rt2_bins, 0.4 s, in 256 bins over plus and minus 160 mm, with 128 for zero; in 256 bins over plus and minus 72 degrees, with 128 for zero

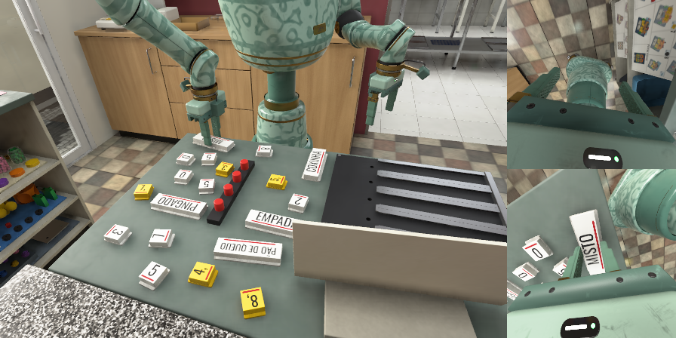R 55 -361 886, 1 0 -100, -25 97 0, 33. L 346 44 894, 0 0 -100, 0 -100 0, 110. Base. Camera 683 -794 1312, -60 55 -58, 71 70 -6

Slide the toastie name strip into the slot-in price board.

0 153 139 155 128 128 130 255 128 128 128 128 128 128 0 128 128 128
